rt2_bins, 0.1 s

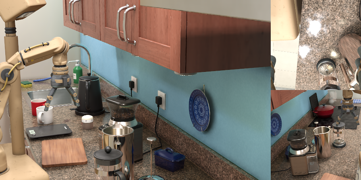R 114 267 312, 0 0 -100, 0 100 0, 106, tips 0 -63 122, 10 62 123, -10 62 123. Camera 1667 -396 772, -82 53 -23, 54 84 -1

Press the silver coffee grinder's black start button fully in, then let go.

0 128 128 128 128 128 128 0 128 130 129 128 127 128 128 127 128
